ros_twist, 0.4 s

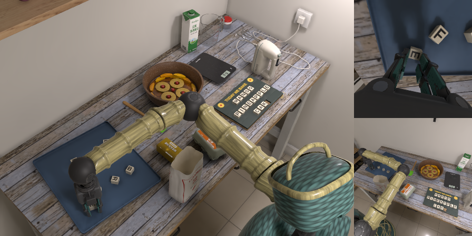R 698 101 37, -1 0 -100, -58 -81 1, 27. Base. Camera 147 506 1217, 33 -59 -74, -85 -52 4

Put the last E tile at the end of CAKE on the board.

twist: {linear: {x: -0.027, y: -0.075, z: 0.140}, angular: {x: 0.00, y: -0.01, z: 0.20}}
gripper: {position: 0.000}
cmd_vel: {linear: {x: 0.000, y: 0.000}, angular: {z: 0.000}}
